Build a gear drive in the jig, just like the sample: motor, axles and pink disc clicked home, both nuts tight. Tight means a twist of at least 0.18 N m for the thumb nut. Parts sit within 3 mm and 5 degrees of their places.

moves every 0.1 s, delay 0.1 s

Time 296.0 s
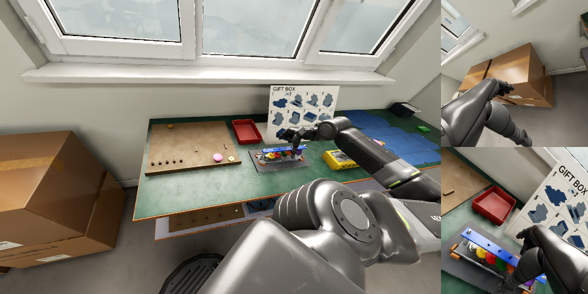C546 R592616367496600499480500598071t515488623i515605624m506544577r490540566l479539560e624566270 L391578255499600500571500429096t515512623i521394624m504394625r487393622l472396602e387544162 E454541

R497495501500499500500t500504501i500492501m500500498
R491484503t500509502i500489502
R481477506500498500500t500514501i500489501
R465482510500496499500t500514500i500489500
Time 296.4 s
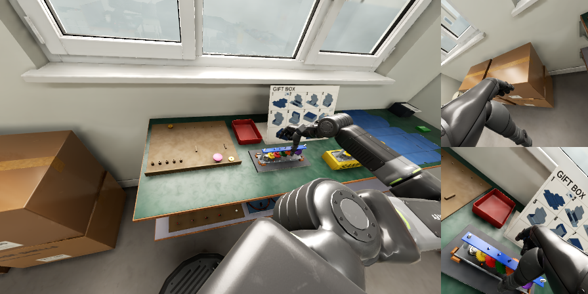C546 R590612367496600500479500598062t515494624i515596625m506544574r490540566l479539560e624565270 L391578255499600500571500429096t515512623i521394624m504394625r487393622l472396602e387544162 E454541

R452491514500495499500t500511500i500488500e496495535
R446499516500495500500t500511500i500488500e493499540
R445503517500495500500t500513500i500488500e491498542
R444505516500494499500t500512500i500489500e487495546
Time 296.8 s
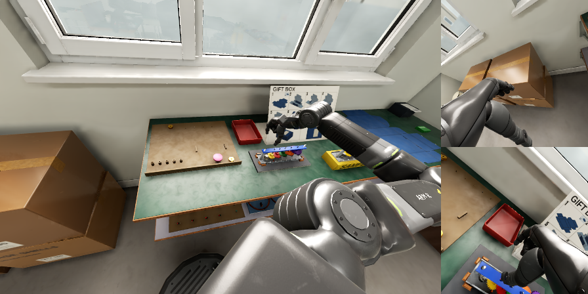C546 R570609373496600499472500596039t515509625i515582626m506544574r490540566l479539560e623563283 L391578255499600500571500429096t515512623i521394624m504394625r487393622l472396602e387544162 E454541

R444505516500494499500t500510500i500495500e484494547
R444505516500494500500t500502500i500496500
R444504517501493500500t500502500
R445505516501493500500i500497500
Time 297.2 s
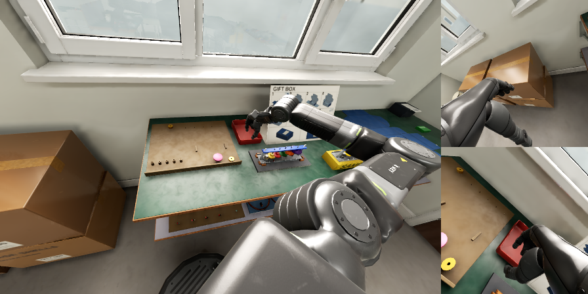C547 R547612380497600498464501593025t515519625i515574626m506544574r490540566l479539560e617560303 L391577255499600500571500429096t515512623i521394624m504394625r487393622l472396602e387544162 E454541

R446505515501493500500t501508499i501491499m500500498r500500499l500500499
R446505515501493500500t500502500i499500500m500499500r499500500l500499500
R445504516501493499500i499502500m500500501r500500501l500499500
R445505516500493499500m500500501r500500501l500500501
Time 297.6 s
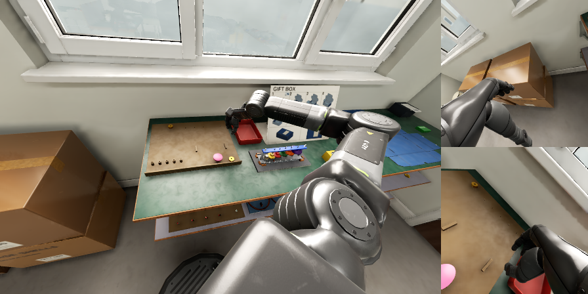C547 R524614387498600499454500589018t515523624i515569625m506543573r490540566l479539559e604555322 L391578255499600500571500429096t515512623i521394624m504394625r487393622l472396602e387544162 E454541

R445505515500493500500
R446504515501493500500l500501500e454491531
R446504515501493500500e452491527
R446503516501493500500e451494523
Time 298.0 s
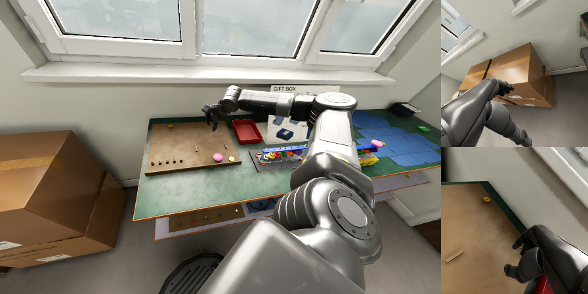C547 R504617393499600498446501584022t515522625i515572625m506544574r490540567l478539560e585551337 L391578255500600500571500429096t515512623i521394624m504394625r487393622l472396602e388544161 E454541

R446505515501494500500e448498520
R446505515501494500500e447500516
R447504515501494500500e446502512
R447504515501494500500e443506509
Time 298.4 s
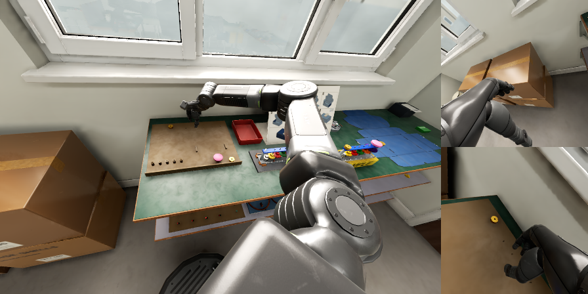C547 R481619401500600499438501579022t515522625i515573625m506544574r490540567l478539560e563550346 L391578255500600500571500429096t515512623i521394624m504394625r487393622l472396602e388544161 E454541

R447505515501495500500e441510504
R450509514501495500500e441515500
R456513513501496500500e445518494
R470519509501497500500
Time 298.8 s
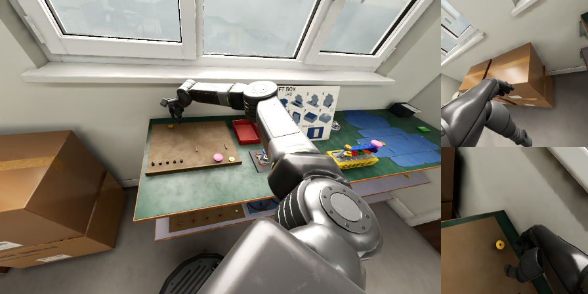C547 R458622407501600499432501573022t515522625i515573625m506544574r490540567l478539560e539554348 L391578255500600500571500429096t515512623i521394624m504394625r487393622l472396602e388544161 E454541

R483518505
R495511502
R500502501501500501500
hold
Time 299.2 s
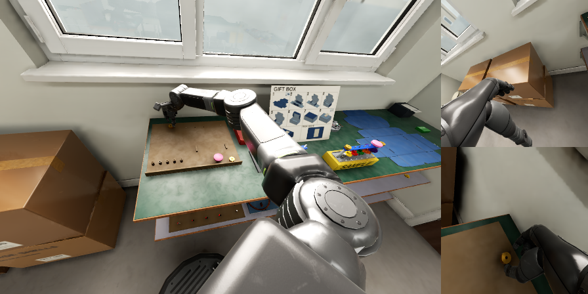C547 R449629410501600499430501571022t515522625i515573625m506544574r490540567l478539560e526560346 L392578254500600500571500429096t515512623i521394624m504394625r487393622l472396602e388544161 E454541

hold
hold
hold
R502499499
hold
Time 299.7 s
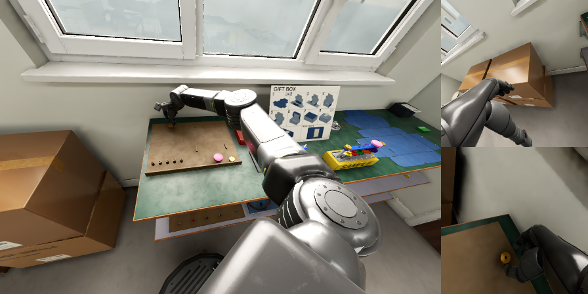C547 R450629410500600500430500571022t515522625i515573625m506544574r490540567l478539560e526561346 L391578254500600500571500429096t515512623i521394624m504394625r487393622l472396602e388544161 E454541

R502498499
hold
hold
R498504496
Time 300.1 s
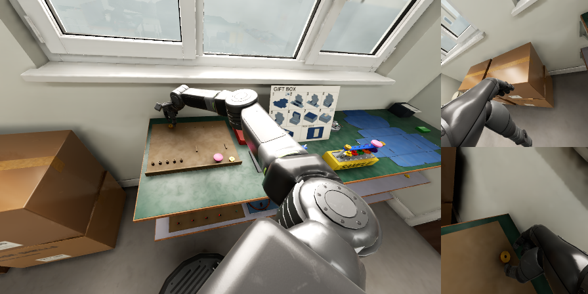C547 R450629410500600500430500571022t515522625i515573625m506544574r490540567l478539560e527560346 L391578254500600500571500429096t515512623i521394624m504394625r487393622l472396602e388544161 E454541

R497509494500499500500
R498512494
R500510498
R501506499
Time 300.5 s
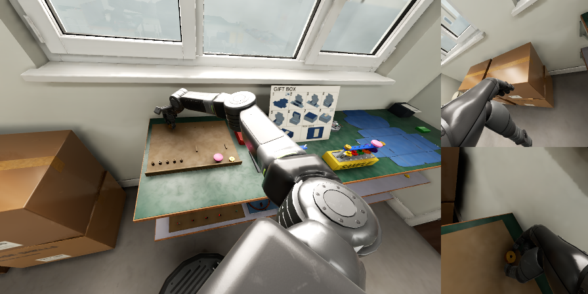C547 R449633408500600500429500571022t515522625i515573625m506544574r490540567l478539560e526562346 L391578254500600500571500429096t515512623i521394624m504394625r487393622l472396602e388544161 E454541

hold
hold
Rt500506500i500495500
R502499500
Ri500494500
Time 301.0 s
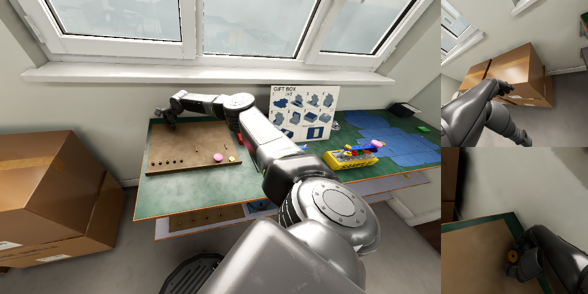C547 R449634408500600500429500571021t515522625i515572625m506544574r490540567l478539560e525563345 L391578254500600500571500429096t515512623i521394624m504394625r487393622l472396602e388544161 E454541

R501499500t500505500i500494500
Rt500504500i500494500
R501497499t500505500i501494500
R501492499t500503499i501495499r500500499
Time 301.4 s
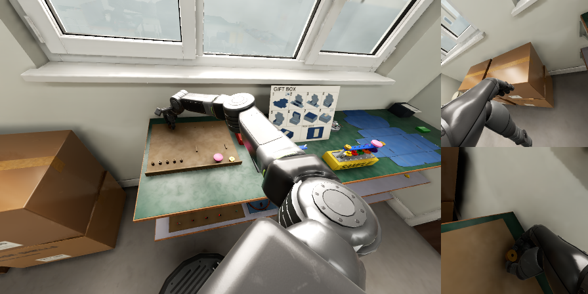C547 R449634409500600500429500571012t515528625i515567626m506543574r490540567l478539560e525563345 L391578254500600500571500429096t515512623i521394624m504394625r487393622l472396602e388544161 E454541

R502485499500499500500t500507498i501492498m500500498r500500498l501500498
R511478495500494500500t501512496i502488496m500500497r500500497
R522475490500488500500m500500497r500500497l501500497
R533478487500484501500t501513496i501487496m500500497r500500497e546488506
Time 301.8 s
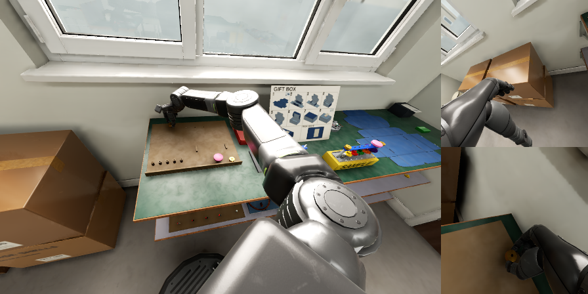C547 R451629408501600500427500568010t515529624i515565626m506544572r490540565l479539558e530560346 L392578254500600500571500429096t515512623i521394624m504394625r487393622l472396602e388544161 E454541

R539484484500482501500t501513497m500500497r500500497l501500497e549492503
R543489482499481500500i501488497m500500497r500500497e549496500
R544490481499481500500m500500497r500500497l500500498
R542491481499481500500m500500497r500500497l500500498
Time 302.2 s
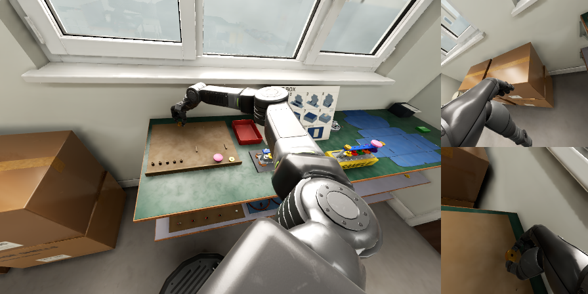C546 R463623403500600501414500551010t515529624i515564625m507544569r490540562l479539556e550557348 L391578255500600500571500429096t515512623i521394624m504394625r487393622l472396602e388544161 E454541

R544491481500481500500
R543491482500481500500i502487496m500500497r500501498l500501498
R544492482499481500500
R543492481499481500500
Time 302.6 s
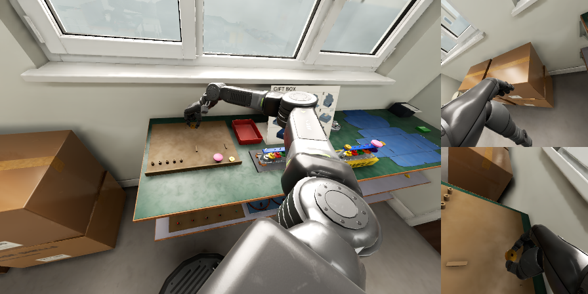C547 R484619394500600501403500523010t515530624i515565626m507544566r490540558l479540553e568557344 L391578255500600500571500429096t515512623i521394624m504394625r487393622l472396602e388544161 E454541

R544492481499481500500m500501498r500501499l500501499
R544491481499481500500
R543491482499481500500
R542491482500481499500r499501499l500501499
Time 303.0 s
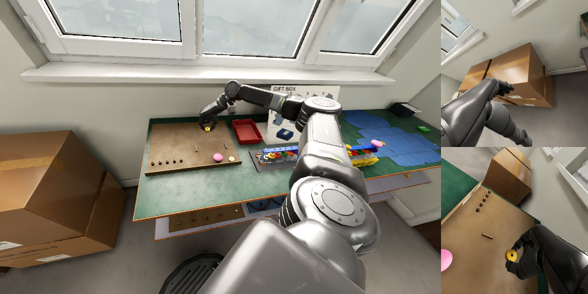C547 R502616387500600501400500496010t515529625i515564626m507545563r490541557l478541552e582556339 L391578255500600500571500429096t515512623i521394624m504394625r487393622l472396602e388544161 E454541

R543491481500481499500
R543491481499482500500
R544491481499481500500
R543491481499481500500
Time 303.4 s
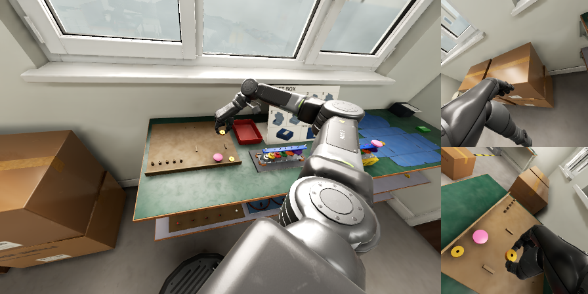C547 R517613381500600501404501473010t515529625i515564626m507545563r490542556l478542551e592555333 L391578255500600500571500429096t515512623i521394624m504394625r487393622l472396602e388544161 E454541

R543492482499481500500
R543492482499481499500
R543492482499482499500
R543491481500482500500
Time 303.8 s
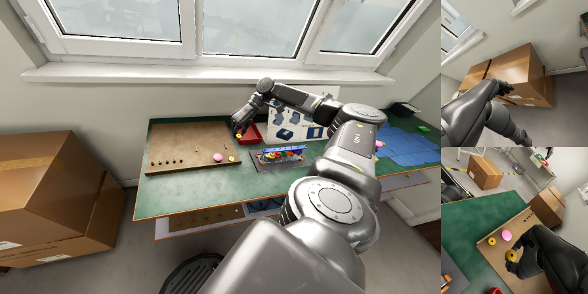C547 R535611373500600501414500448010t515529625i515564626m507545563r490542556l478542551e599553327 L391578255500600500571500429096t515512623i521394624m504394625r487393622l472396602e387544162 E454541

R543491481500481500500e516499485
R542493482499481499500e514501485
R540497483499482499500
R533503486499485500500
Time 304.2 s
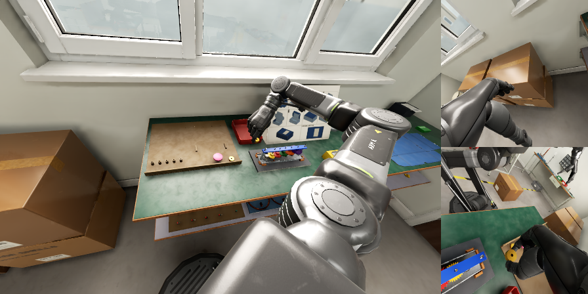C547 R553607365500600501431500428010t515529625i515564625m507545563r490542556l478542551e606552320 L391577255500600500571500429096t515512623i521394624m504394625r487393622l472396602e387544162 E454541

R524508489499488500500
R513507494500493499500t501511497i501490497r500501499
R503505498t501507498i501493498r500501500
Rt501506499i501494499m500500502r500500501l501499501
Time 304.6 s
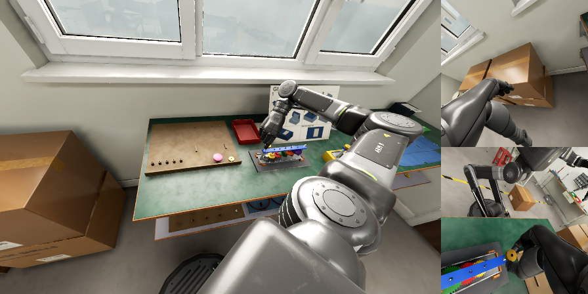C547 R566610360500600500447500415010t515529625i515564626m507545563r490542556l478542551e609551316 L391578255500600500571500429096t515512623i521394624m504394625r487393622l472396602e387544162 E454541

Rm500500503r500500502l501499502
Rr500499502
Rm500499502r500500502l500499502
hold
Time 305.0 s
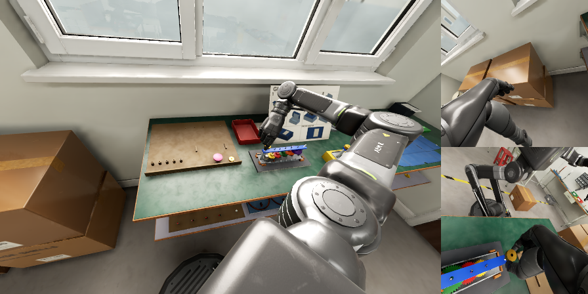C547 R566611360500600500447500415011t515529625i515565626m507545565r490542557l479541552e609551316 L391578255500600500571500429096t515512623i521394624m504394625r487393622l472396602e387544162 E454541

hold
hold
R498499499
hold
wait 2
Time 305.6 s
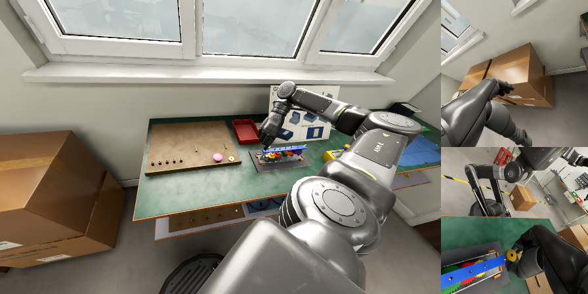C547 R566611360500600500447500415011t515529625i515565626m507544566r490542559l478540554e608551316 L391578255500600500571500429096t515512623i521394624m504394625r487393622l472396602e387544162 E454541

R500499500
R500501501
R500503501
R499503500
R499503499
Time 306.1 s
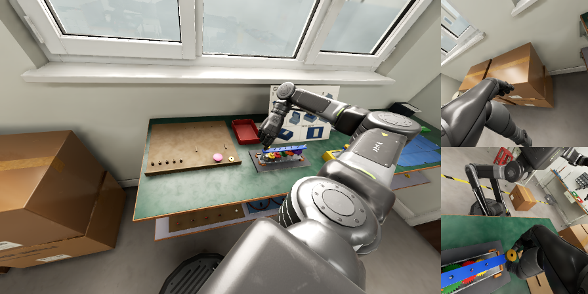C547 R566612361500600500447500415011t515529625i515565626m507544566r490542559l478540554e608551317 L391578255500600500571500429096t515512623i521394624m504394625r487393622l472396602e387544162 E454541

R499503499
R500503499
R500503499
R500503499
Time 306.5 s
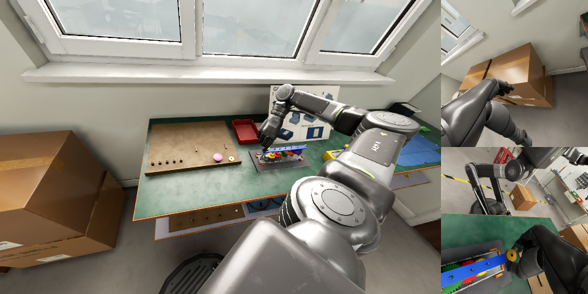C547 R566614361500600500447500415011t515529625i515565626m507544566r490542559l478540554e608551317 L391578255500600500571500429096t515512623i521394624m504394625r487393622l472396602e387544162 E454541

R499502500
R499501500
hold
hold
R501499498500501501500
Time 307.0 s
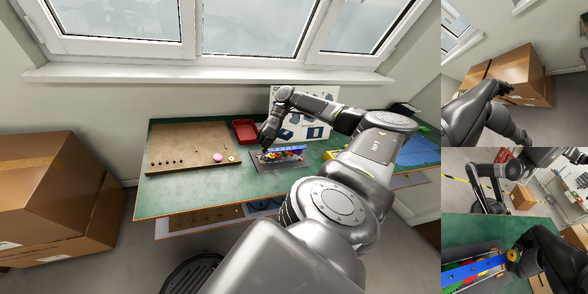C547 R566615361500600500447500415011t515529625i515565626m507544566r490542559l478540554e608551318 L391578255500600500571500429096t515512623i521394624m504394625r487393622l472396602e387544162 E454541

R502499497499505501500
R501500498499522500500
R500500499500541499500t501507498i501492498m500500501
R501499498500550499500t502509498i501492498m500501500
